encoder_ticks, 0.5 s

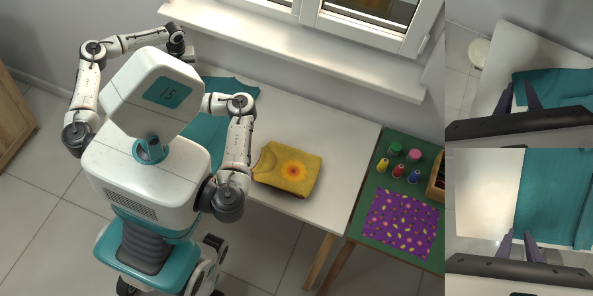R joints 92 -14 -98 93 92 -82 106, 281 140 29, 0 -1 -100, 1 -100 1, 29. L joints 95 29 -106 67 100 -79 67, 580 216 29, 0 0 -100, 51 -86 0, 29. Torso joints 277. Base. Camera -466 -485 1541, 47 23 -85, 43 -90 -1
3099,1892,936,3111,3091,1115,3258,29,3131,2379,837,2808,3184,1149,2807,29,277,0,0,2048

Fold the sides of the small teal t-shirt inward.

3092,1894,932,3107,3089,1120,3253,29,3127,2379,837,2809,3181,1154,2807,29,277,0,0,2048
